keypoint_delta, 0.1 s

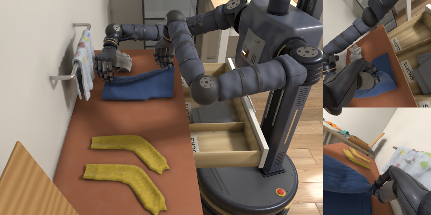R -211 712 1061, 1 87 -48, -20 -47 -86, 0, tips 15 33 124, 21 48 125, 5 49 127, -12 47 122, -27 49 110. L 33 669 1093, 2 96 -28, 32 -27 -91, 0, tips 17 -50 122, 20 -65 125, 4 -59 125, -13 -57 122, -27 -59 109. Base. Camera 1550, 0 63 77, 100 0 0

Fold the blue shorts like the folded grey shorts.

R500510523499492484500495493t505539480i497477487m500486492r500501500l500500500 L500514532500498494500499493t504468479i500522491m500510495r500500500l500500500 B500500500
